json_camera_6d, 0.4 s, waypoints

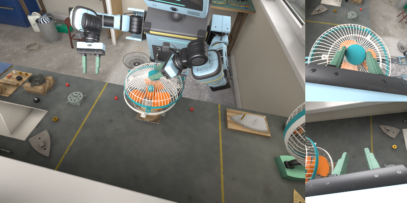R -277 -139 763, -4 100 8, -100 -4 -2, 44. L 10 -123 734, -71 23 67, 36 -70 62, 53. Base. Camera 797, 4 -65 -76
{"right": {"position": [-0.277, -0.139, 0.763], "rotation": [0.014, 0.080, -0.997, -0.999, -0.036, -0.017], "gripper": 0.044}, "left": {"position": [0.010, -0.123, 0.734], "rotation": [-0.609, -0.679, -0.411, 0.361, -0.698, 0.618], "gripper": 0.053}, "base": [0.000, 0.000, 0.000]}

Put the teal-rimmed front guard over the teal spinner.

{"right": {"position": [-0.277, -0.139, 0.763], "rotation": [0.014, 0.080, -0.997, -0.999, -0.036, -0.017], "gripper": 0.044}, "left": {"position": [-0.002, -0.124, 0.774], "rotation": [-0.591, -0.708, -0.386, 0.424, -0.680, 0.598], "gripper": 0.044}, "base": [0.000, 0.000, 0.000]}
